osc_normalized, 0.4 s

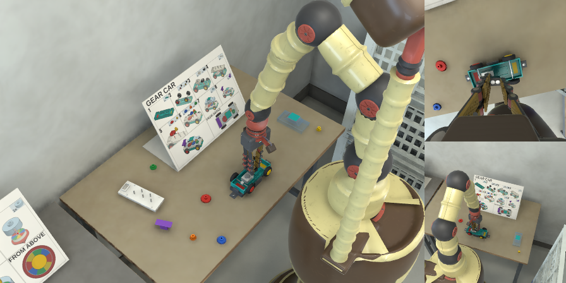R 403 -2 87, -1 1 -100, -23 -97 -1, 25. Base. Camera -193 903 1446, 43 -50 -75, -76 -64 -1

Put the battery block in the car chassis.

[0.037, -0.138, -0.113, 0.002, -0.002, 0.267, 0.79, 0.000, 0.000, 0.000]
